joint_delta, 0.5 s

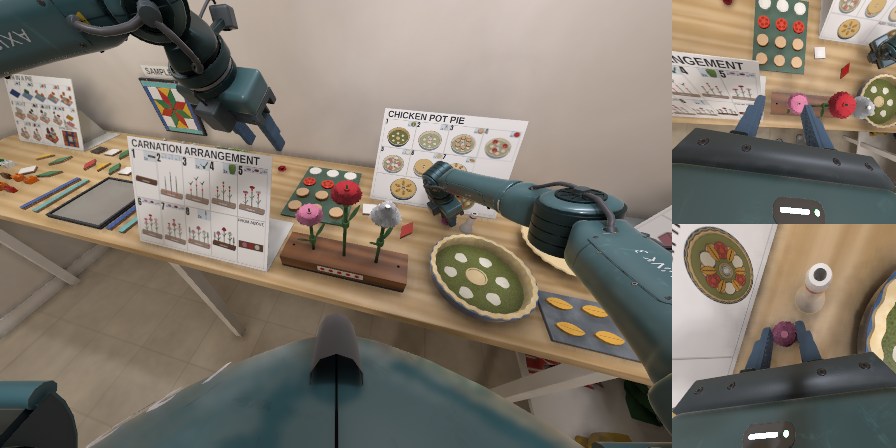R joints 76 23 -102 40 -116 73 103, 633 -363 19, 13 -48 -87, -97 -26 0, 32. L joints 113 45 -89 111 -89 79 46, 488 127 354, 46 -19 -87, -38 -93 0, 51. Torso joints 455. Base. Head 0 46. Camera 110 0 534, 70 0 -72, 0 -100 0

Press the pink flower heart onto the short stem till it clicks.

R569561502653494554495490 B500500500
